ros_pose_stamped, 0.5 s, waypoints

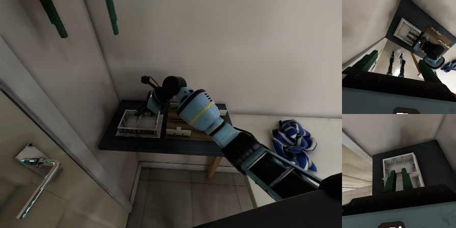R 631 20 89, 22 71 -67, 96 -29 1, 17. L 591 90 413, 0 0 -100, 0 -100 0, 110. Base. Camera 174 -18 498, 70 -16 -70, -23 -97 0
right_pose: {position: {x: 0.6307, y: 0.0201, z: 0.0890}, orientation: {x: -0.732, y: -0.545, z: -0.330, w: 0.240}}
right_gripper: {position: 0.0168}
left_pose: {position: {x: 0.5914, y: 0.0896, z: 0.4135}, orientation: {x: 1.000, y: 0.000, z: 0.000, w: 0.000}}
left_gripper: {position: 0.1100}
base: {forward: 0.0000, left: 0.0000, turn_left: 0.000}

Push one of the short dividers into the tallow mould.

right_pose: {position: {x: 0.6305, y: 0.0215, z: 0.0635}, orientation: {x: -0.732, y: -0.545, z: -0.330, w: 0.240}}
right_gripper: {position: 0.0000}
left_pose: {position: {x: 0.5913, y: 0.0895, z: 0.4136}, orientation: {x: 1.000, y: 0.000, z: 0.000, w: 0.000}}
base: {forward: -0.0001, left: 0.0001, turn_left: 0.000}
